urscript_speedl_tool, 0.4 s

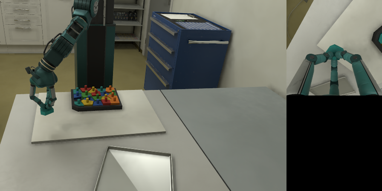R -337 552 912, 0 100 0, 89 0 46, 8, tips 0 -12 151, 11 6 152, -10 6 151. Base. Camera 691, 5 46 89, 99 -10 0

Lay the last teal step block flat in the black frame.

speedl(in_tool([0.006, 0.005, 0.000, 0.04, -0.06, 0.23]), a=5)
rq_move(255)
set_thumb([0.000, 0.000, 0.000])
set_index([0.000, 0.000, 0.000])
set_middle([0.000, 0.000, 0.000])
set_base([0.000, 0.000, 0.000])
